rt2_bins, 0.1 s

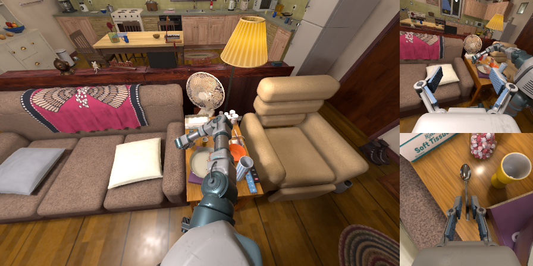R 312 -659 29, -13 -62 -77, -98 19 1, 20. L 476 193 531, 6 -100 -7, -98 -7 17, 96. Base. Head -72 50. Camera 62 -75 915, 19 -61 -77, -95 -31 0

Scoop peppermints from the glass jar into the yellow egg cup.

0 128 128 126 128 127 129 206 128 128 128 128 128 128 0 128 128 128 128 128
